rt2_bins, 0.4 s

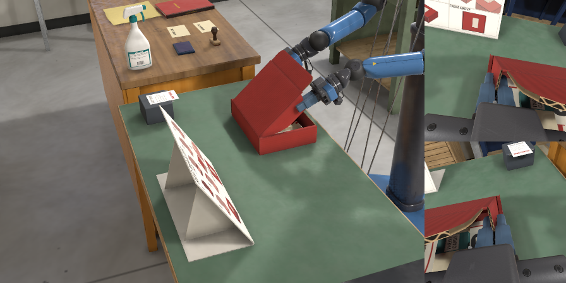R 477 -142 155, 90 0 -43, 0 -100 -1, 7. L 475 133 158, 90 1 -43, 0 -100 0, 7. Base. Camera 1163 1594 1094, -21 -81 -55, -96 29 -6

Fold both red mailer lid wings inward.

0 127 129 127 127 127 128 212 127 128 127 128 126 128 234 128 128 128
